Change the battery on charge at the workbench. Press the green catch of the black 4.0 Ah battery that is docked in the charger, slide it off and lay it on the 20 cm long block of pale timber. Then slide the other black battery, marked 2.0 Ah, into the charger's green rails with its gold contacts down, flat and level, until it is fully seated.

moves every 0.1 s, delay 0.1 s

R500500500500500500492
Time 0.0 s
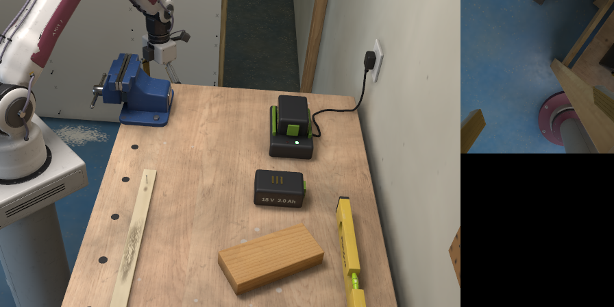C542 R457756613500600500568500427144

R501489502
R503472504
R506453507500501499500
R509441507501503498500
R513435504501506496500
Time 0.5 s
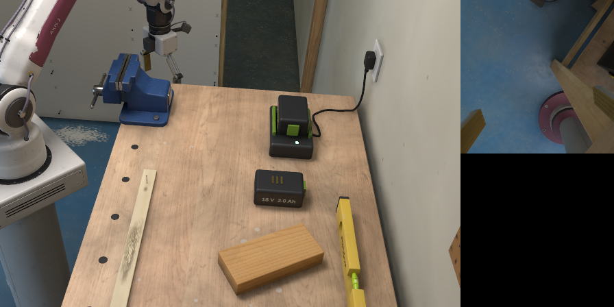C542 R458747614501600500568500426144

R518435497502509495500
R525438487502511494500
R531444477503512493500
R537451468503512493500
R540457462503512492500
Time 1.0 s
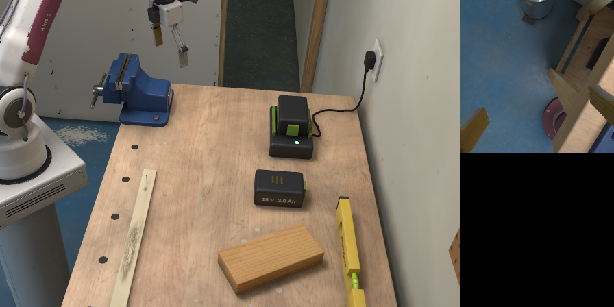C542 R467721610509600503557498418136

R542463457502512493500
R543467455502513492500
R544471453502512492500
R545474452502512492500
R547477451502512492500
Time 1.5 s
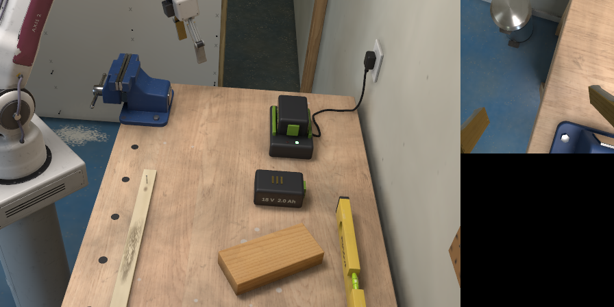C542 R484707592520598505542496409136

R548481451502512493500
R549485451502513492500
R550489451502512492500
R551494451502512492500
R552498452503512492500
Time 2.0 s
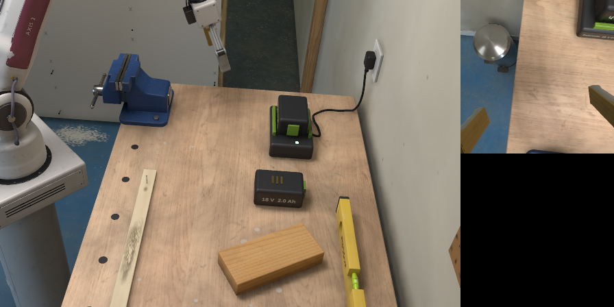C542 R503700572530595504525496403136

R552502452503512492500
R552505452503512492500
R553507453502512492500
R553509453502513492500
R552510454502512493500
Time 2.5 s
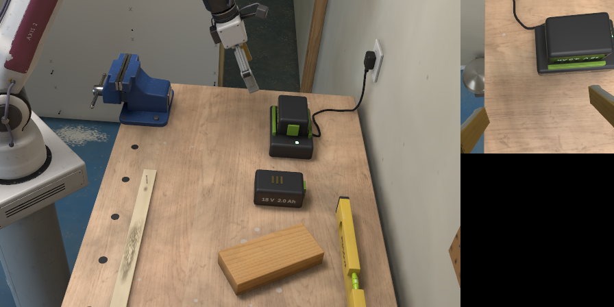C542 R525701552540591502508498400136

R550510455502510494500
R540508465501506495500
R525505479
hold
R503500498500501499500
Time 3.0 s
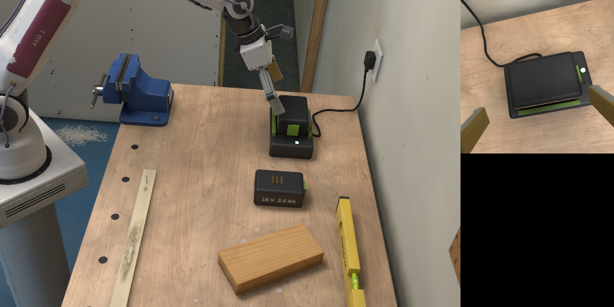C542 R541705537546589499497500400136

hold
hold
R502513494
R505526489
R507537489
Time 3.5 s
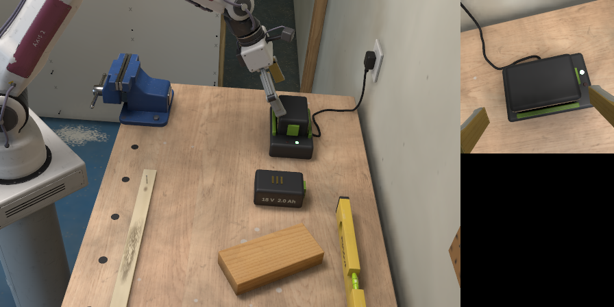C542 R541705537547588499497500400136

R507539494
R507534498
R506528499
R504517499
hold
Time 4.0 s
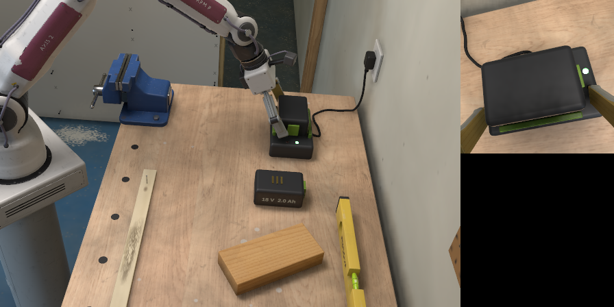C542 R544719534547588499497500400136

R500503500
R500501500500500500460
R500501500500500500460
R500500500500500500460
hold
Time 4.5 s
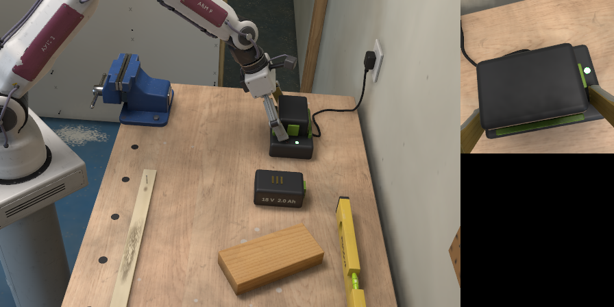C542 R545722534547588499497500400132

R500502501500500500460
R500505500500500500490
R500505500500500499490
R500505499500500495490
R500506499500500491500
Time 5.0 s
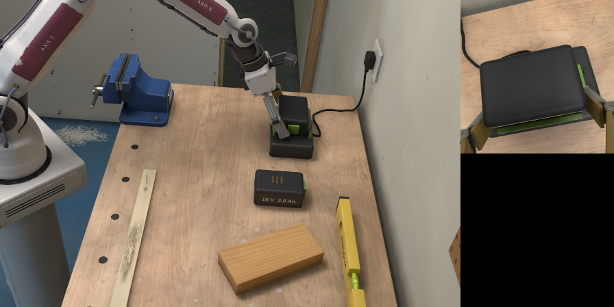C542 R545720534547588498497500400113

R499503499500500490500
R500496497500500493500
R500490491
R501486480
R501483475
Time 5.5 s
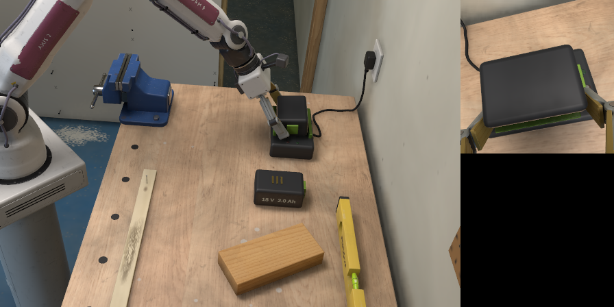C542 R544720533555583498496500400113

R500486480
hold
hold
hold
hold
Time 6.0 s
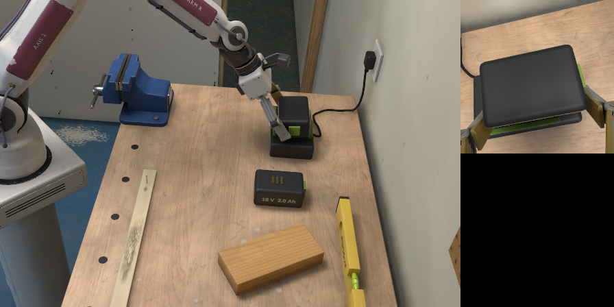C542 R544716527555583498496500400113

R500488486501504498500
R499479471502509498500
R498472453502514498500
R496474444502517499500
R494479437501519500500
R492484434501520501500
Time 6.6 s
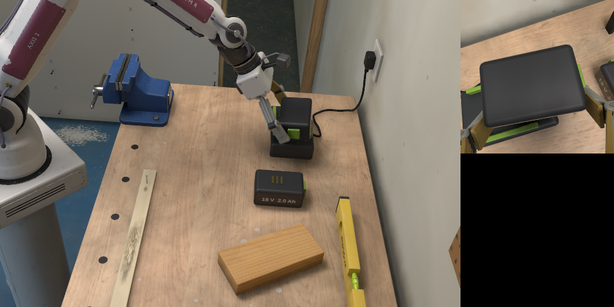C542 R544710517556583494486502401113

R490489432501521501500
R489492432501521501500
R489495431501522501500
R489496432501522501500
R489498431501522501500
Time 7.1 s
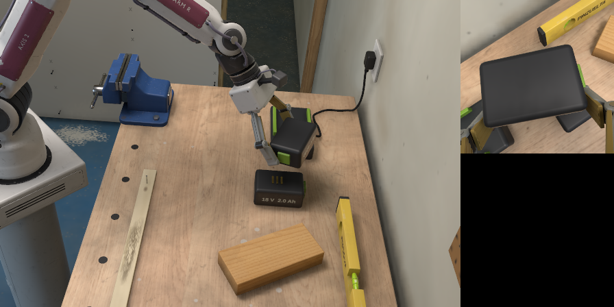C542 R540705487550584479456504410113

R489498432501522501500
R489500432501522501500
R489500432501522501500
R489502432500522501500
R489504433500521501500
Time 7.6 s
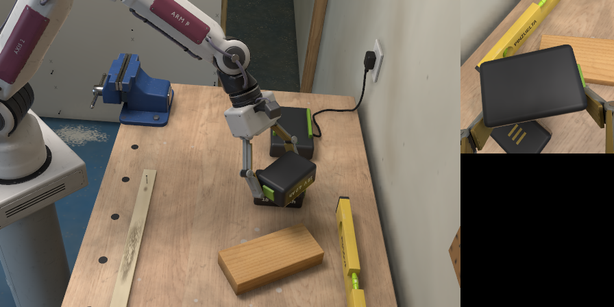C542 R535705459540586467430505428113

R489509437500520501500
R491515444500519502500
R493525460500515503500
R496531477500511505500
R498525491
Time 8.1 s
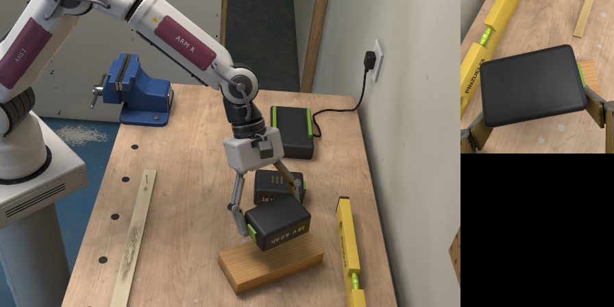C542 R530710435527587459413503451113

hold
R500503500
hold
hold
R500505502
R501512504
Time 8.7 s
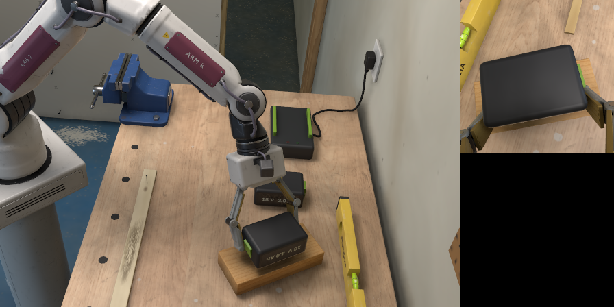C542 R530717432522588458411500455113

R501515505499500500500
R501515505499500500523
R501509503
R501504502500500500500
hold
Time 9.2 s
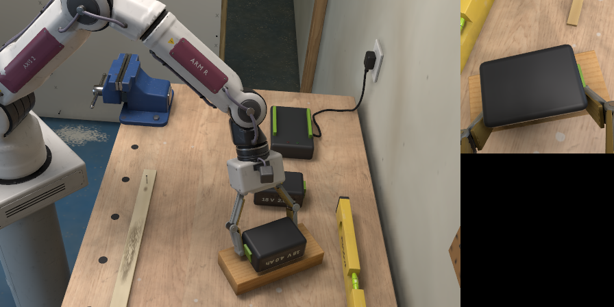C542 R530722434521588458411500455113

hold
hold
hold
hold
R499482501501500498504
R499465502502499496500
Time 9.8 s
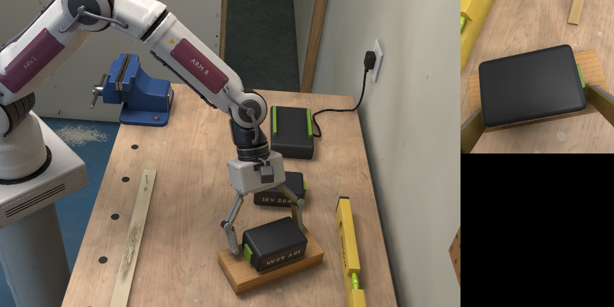C542 R531722434521588458411500455136

R499454503506496491500
R500456504510494487500
R500460504512492483500
R501462504512492480500
R501463504509493478500
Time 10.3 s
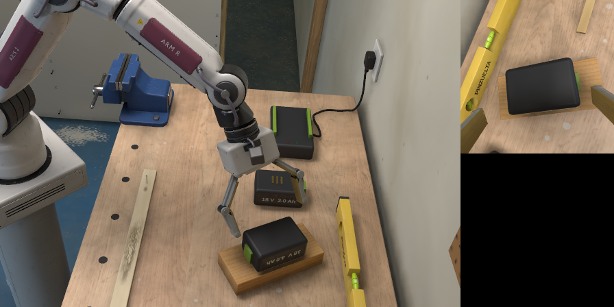C542 R530706436538587469415519450140

R501463505505495477500
R501465505502497479500
R501468505499498482500
R501471506498498484500
R502469509496499484500
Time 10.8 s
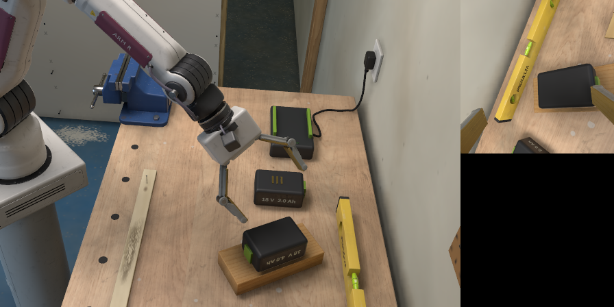C542 R531692438563574476428545446140

R502464514493501482500
R503463519491502483500
R503471520492502487500
R503481518493502491500
R503487517494502495500
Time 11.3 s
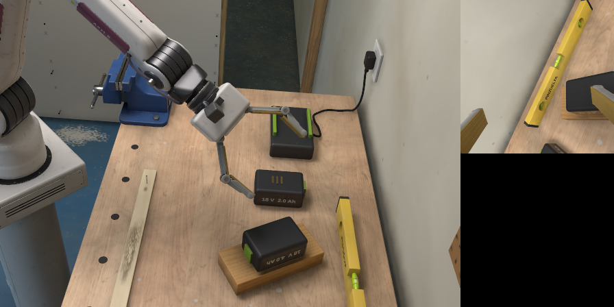C542 R532678444578555470439554442140

R503490516494502496500
R503489515495502496500
R503490515495502496500
R504490519495502496500
R505491526493503497500
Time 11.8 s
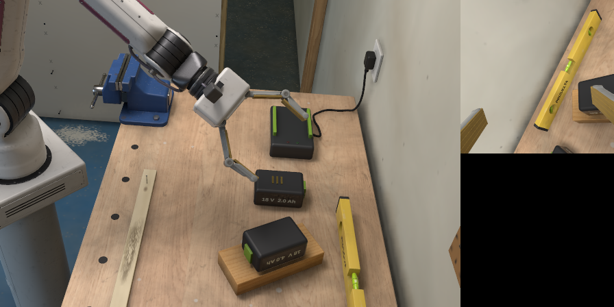C542 R533674449579549464440553440140

R506491534491505498500
R507492540490506499500
R508496545490508501500
R509499549490510504500
R509504553491512507500
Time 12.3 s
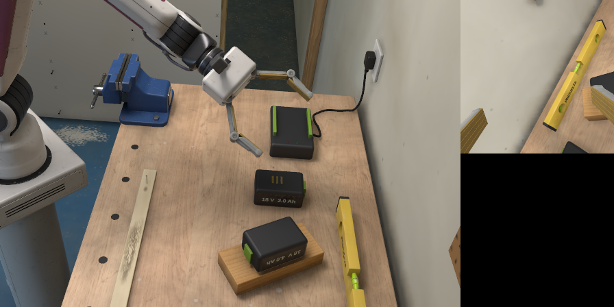C542 R536671465577541451436546438140

R509511558492515510500
R509521558495517513500
R507531552497518515500
R505539540500519516500
R502544527502520516500
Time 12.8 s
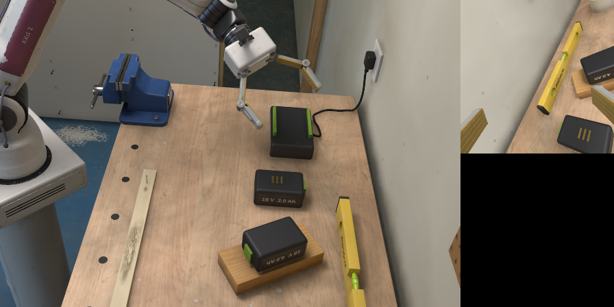C542 R540676485560546434420531449140

R501546517503520515500
R499547509504520514500
R498547504505520513500
R498547501506521512500
R498548499507521511500
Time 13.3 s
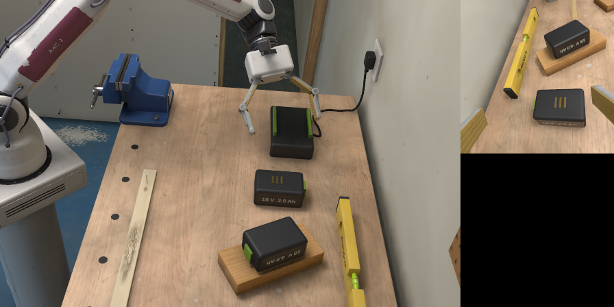C542 R540696492525559423403512478140

R498552498507519511500
R498548498505516509500
R499534499503510506500
hold
hold
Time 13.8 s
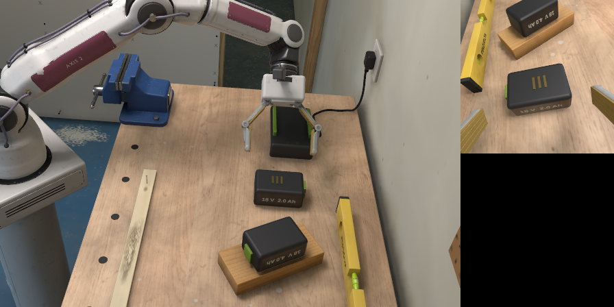C542 R540713492499566425400501501140

hold
hold
R500512492498500500500
R500525485497500500500
R500532480
R500529483498500500500
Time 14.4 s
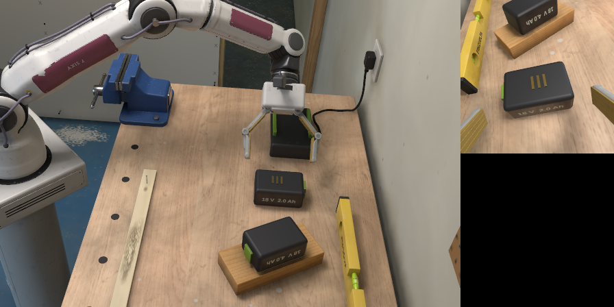C542 R540719489498565424400500503140

R500519489
hold
hold
R500501500500500500460
R500500500500500500460
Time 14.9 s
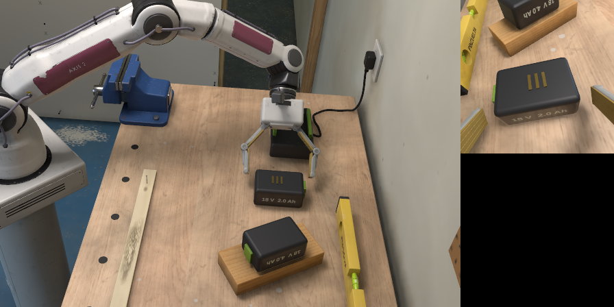C542 R540725486498564423400500503140

R500500500500500500460
hold
R500500500500500500460
R500500500500500500490
R500497500500500500490
R500481500500500500490
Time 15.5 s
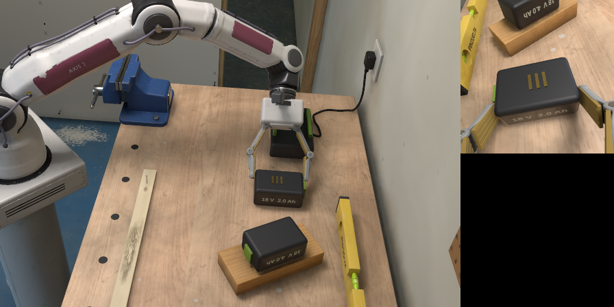C542 R540725486498564423400500503112

R500466500
R501465500
R500477500
R500491500
hold
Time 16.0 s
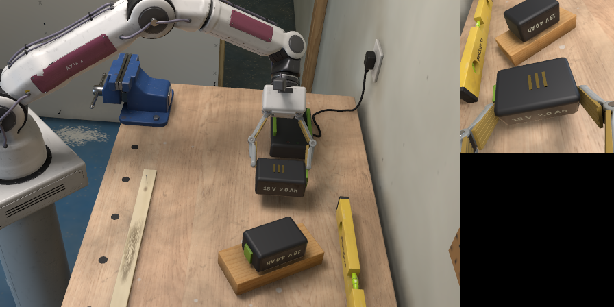C542 R540716485498565424400500503112

hold
hold
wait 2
R498486501501497493500
R496474502502494487500
R489469505505491483500
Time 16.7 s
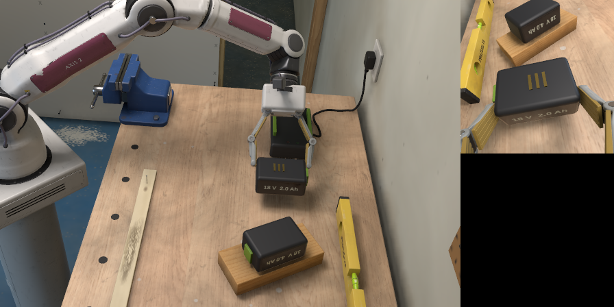C542 R540714485501565424400504501112

R482476508506490483500
R476484510508489484500
R472490511510489483500
R470493512513489484500
R468495512516489484500
